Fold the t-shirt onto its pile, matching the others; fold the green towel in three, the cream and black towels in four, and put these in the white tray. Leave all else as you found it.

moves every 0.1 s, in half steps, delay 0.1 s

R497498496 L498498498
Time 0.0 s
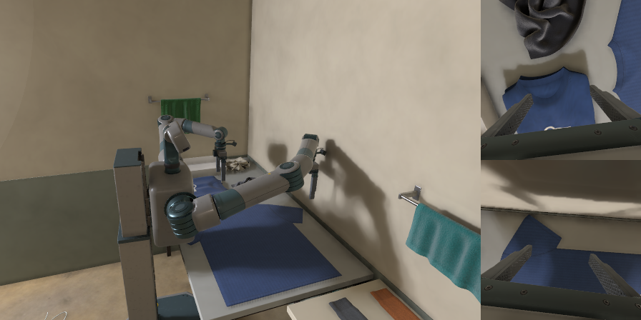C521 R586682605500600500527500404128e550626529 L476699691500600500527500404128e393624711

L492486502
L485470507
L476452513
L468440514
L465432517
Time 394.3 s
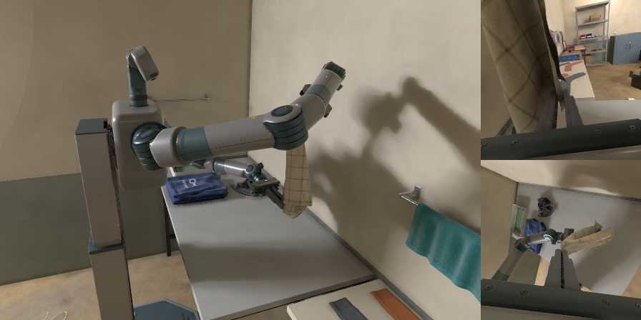C521 R559584551473583550539556427003e529555452 L552669548548521415413500451014e449656654

L498498500500500498486
hold
hold
hold
hold
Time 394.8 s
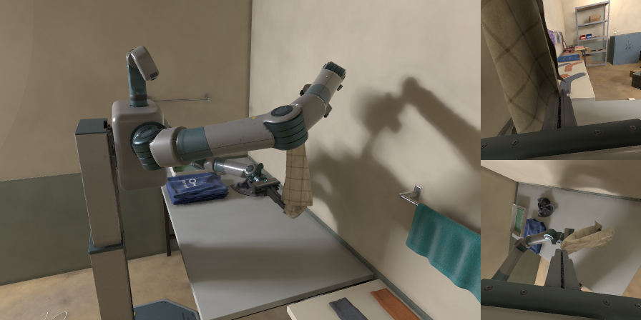C521 R559584551473583550539556427003e529555452 L552669548548521415413501451002e449656653

hold
hold
hold
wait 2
R496496501500500498500 L491494518504500501500
R498496500499498496500 L488492533507500503500
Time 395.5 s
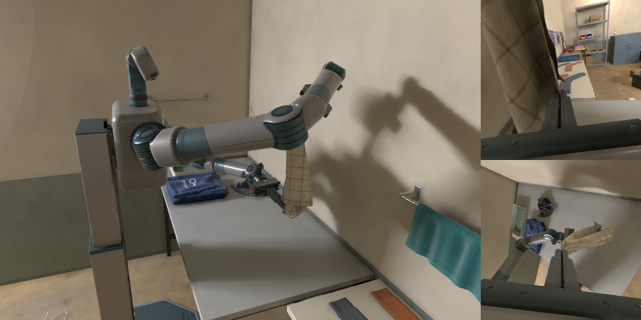C521 R559584551473583550539556427003e529555452 L552669548548521415413501451002e449656654

L485490548511500504500
R498496502497496494500 L483488552511502504500
R498498502497496494500 L482488556513502504500e495458550
R498498502497496493500 L481486559513500506500e496454552
R500498500498496492500 L482482565515500505500
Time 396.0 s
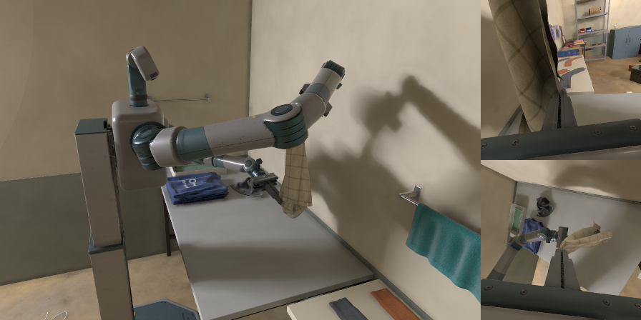C521 R559584551475584548542554428003e529555452 L550668556547527416413502451002e448651661

R500496500498494492500 L480480567517500505500
R502496500498494492500 L479476573519500504500
R502496502498494492500 L480472575520500506500
R502498502498494490500 L479470579522500508500
R504498501498494490500 L479466583524500508500
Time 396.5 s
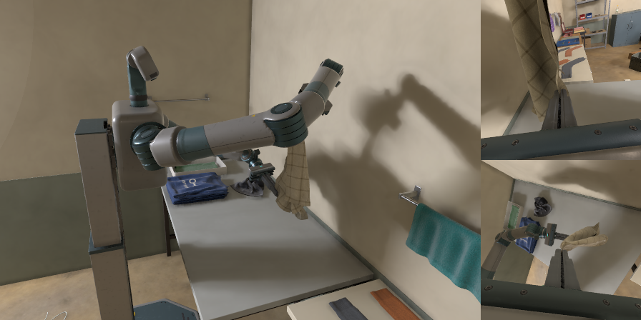C521 R560584551477586546548551429003e529554453 L546664570547539420413504451002e445640673

R506500501498492488500 L478462588528500509500
R508500500495492487500 L479456594530500508500e495414550
R508502500495490485500 L482446595532502510500
R510502500495490485500e501488514 L484440599535502512500
R513504502497490484500 L486434596537500511500
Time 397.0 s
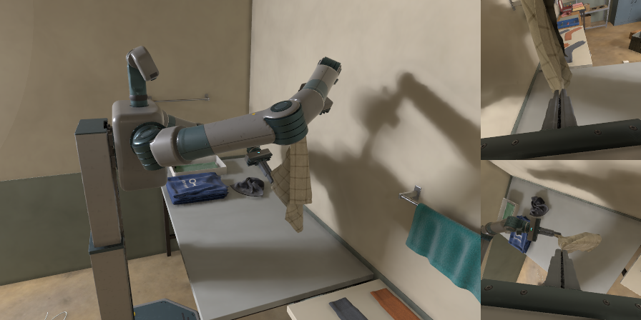C521 R562584551482588543555546430003e529553454 L543657587544556429413508452002e443625683

R515504501497490484500 L488432596539500511500
R515508501497488482500 L491428591539500513500
R515512501495488483500 L493428589541500514500
R515524501494488481500 L496426586543500514500
R515534503494488481500 L498426584545500514500
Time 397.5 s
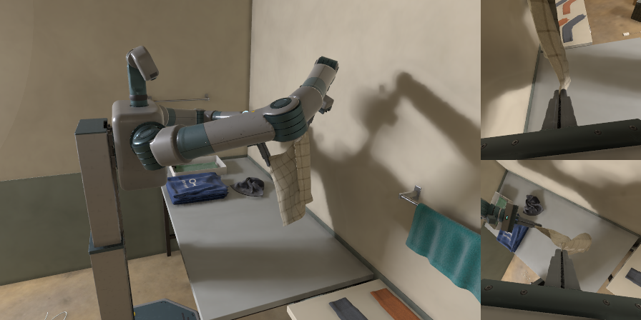C521 R565586552489591540565537434003e529551456 L541644606538575446411513455002e444605689

R517544503496488480500 L501426577545500514500
R517550503497488482500 L503430571543498512500
R516554501497488484500e507518503 L505438560541498513500e542416476
R515554501497488484500e507520503 L506448554539500511500
R515556503497490484500 L507456546534500510500
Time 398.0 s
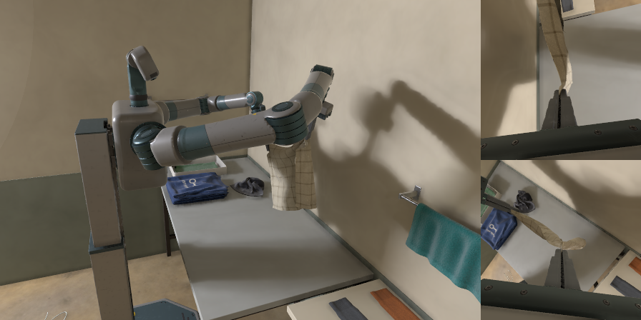C521 R569596552498593536575525439003e530555456 L542629623530592474410517460002e453584686

R513558504497492486500 L506462540532500510500
R513560504498492488500 L506466533528500509500
R511560504498492488500 L508472529526500507500
R511560504498492490500 L509476525524500508500
R509560502498494490500 L508480523523500506500
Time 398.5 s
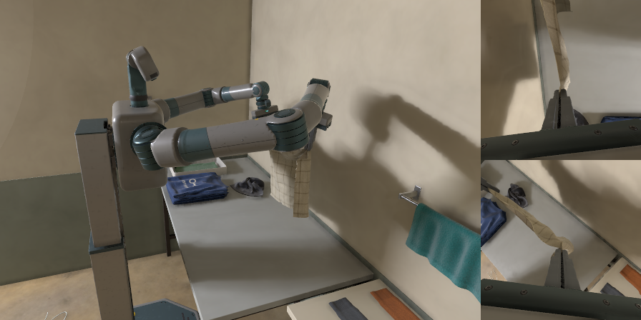C521 R572608553504594534581517444003e532560455 L543622630523597493409519464002e459575681

R511558502498494490500 L508480519522500506500
R509556502496496491500 L505484515519500504500
R505538503 L502488512515500503500
R500520502499498496500 L501492506
hold
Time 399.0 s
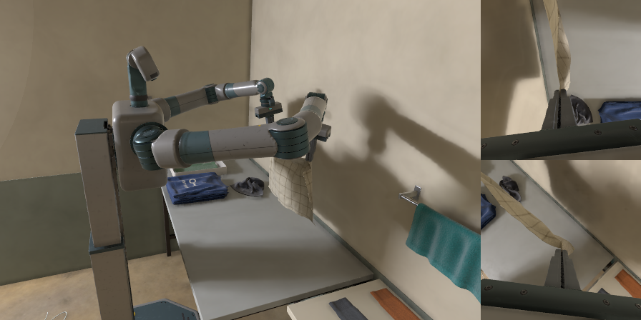C521 R574618554508594533583512446003e533564455 L545620634520598505408520466002e462571677

hold
hold
hold
hold
hold
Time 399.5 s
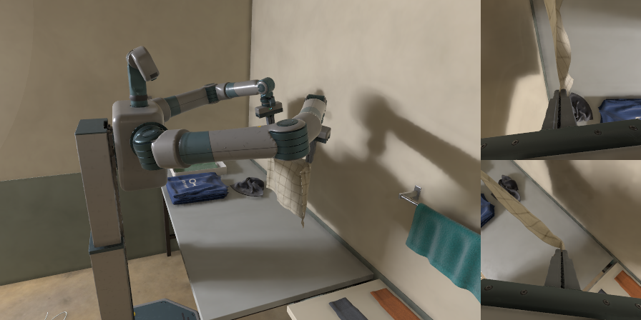C521 R574619554508594533584512447003e533565455 L545619634519598507408521467002e463570676

L498500498
hold
hold
hold
hold
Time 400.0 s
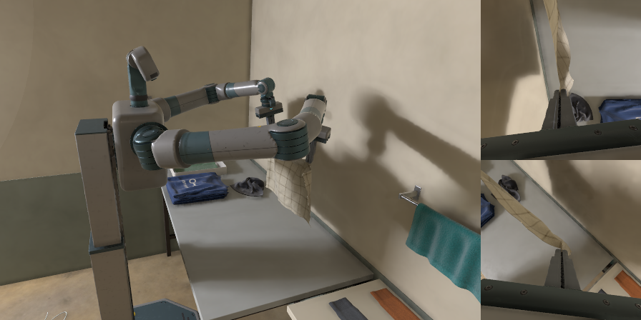C521 R575619554508594533584512447003e533565455 L545620634519598507408521467002e463571676

hold
hold
hold
hold
hold
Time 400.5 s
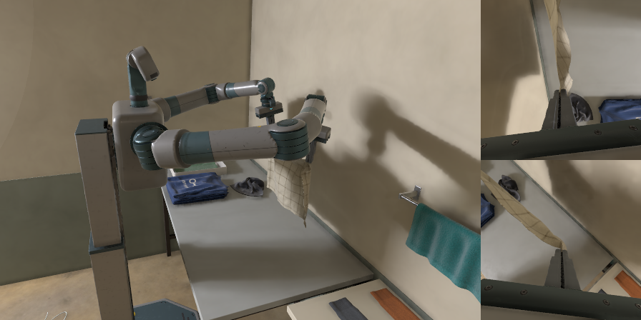C521 R575619554508594533584512447003e533565455 L545620634519598507408520467002e463571676

hold
hold
hold
hold
hold
hold
